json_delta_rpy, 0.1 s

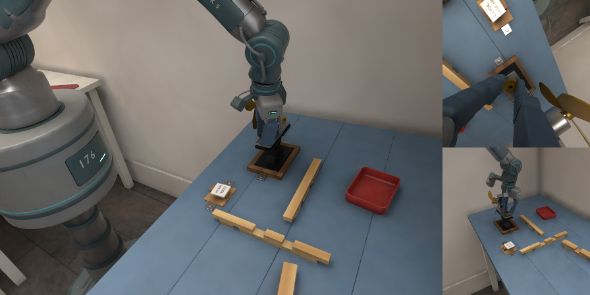R 630 120 924, -10 22 -97, -37 90 24, 22. Base. Camera 733 -509 1340, -28 77 -58, 96 25 -12

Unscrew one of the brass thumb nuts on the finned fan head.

{"arm": {"position": {"x": -1.3, "y": -1.0, "z": -0.9}, "rotation": {"roll": -0.3, "pitch": -0.3, "yaw": 12.9}, "grip": 0.11}}
